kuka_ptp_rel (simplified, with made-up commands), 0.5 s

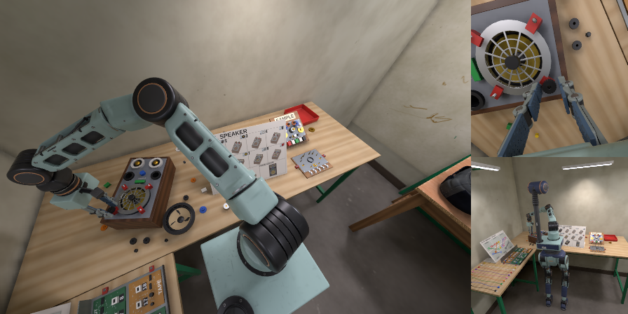R joints -17 64 63 83 -58 69 -164, 380 459 954, 0 0 -100, -95 32 0, 33. Torso joints 418. Base. Head -24 52. Camera -11 104 1547, 56 -25 -79, -41 -91 0

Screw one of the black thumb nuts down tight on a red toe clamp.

PTP_REL {A1 0.02, A2 0.03, A3 0.03, A4 -0.02, A5 -0.06, A6 0.09, A7 -1.60}
GRIP(12.9)
